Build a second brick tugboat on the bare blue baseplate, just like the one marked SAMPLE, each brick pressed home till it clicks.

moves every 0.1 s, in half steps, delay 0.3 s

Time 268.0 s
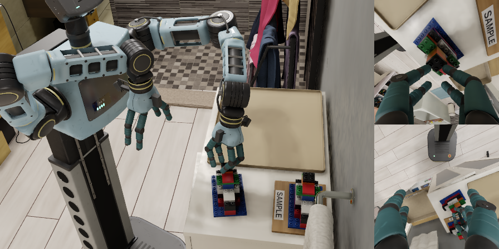C540 R459695479500600500555500583112t519434631i519566631m481566631r481434631e391628446 L506732480481596481572501430021t518519631i519481631m481482631r481518631e513674567

L482438529
L476442541
L470448552
L466454558
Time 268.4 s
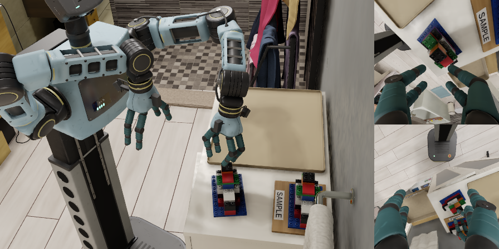C540 R458695479500600500555500583112t519434631i519566631m481566631r481434631e390628446 L506724481481596481572500430044t518531631i519471631m481471631r481529631e512670568

L467462555
L470472547
L478482535
L484488524
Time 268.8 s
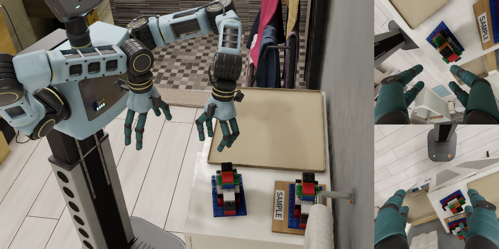C540 R459695479500600500555500583112t519434631i519566631m481566631r481434631e391628446 L502715488481596481572500431050t518533631i519467631m481467631r481533631e513666575

Le498490510
L494496507
hold
hold
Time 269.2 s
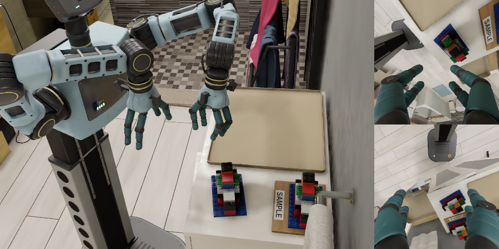C540 R459695479500600500555500583112t519434631i519566631m481566631r481434631e391628446 L498711495481596481572500431050t518533631i519467631m481467631r481533631e513665581

hold
hold
hold
hold
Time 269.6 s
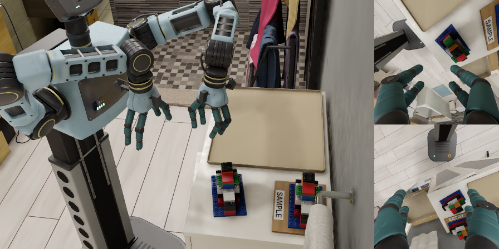C540 R459695479500600500555500583112t519434631i519566631m481566631r481434631e391628446 L497711495481596481572501430050t518533631i519467631m481467631r481533631e512663582

hold
hold
hold
hold
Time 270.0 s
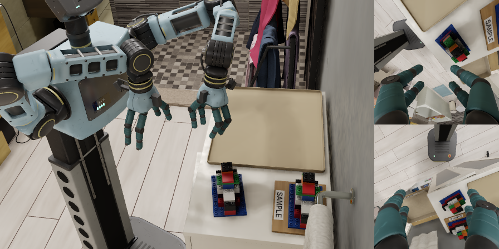C540 R459695479500600500555500583112t519434631i519566631m481566631r481434631e391628446 L497711495481596481572501430050t518533631i519467631m481467631r481533631e512663582

hold
hold
hold
hold
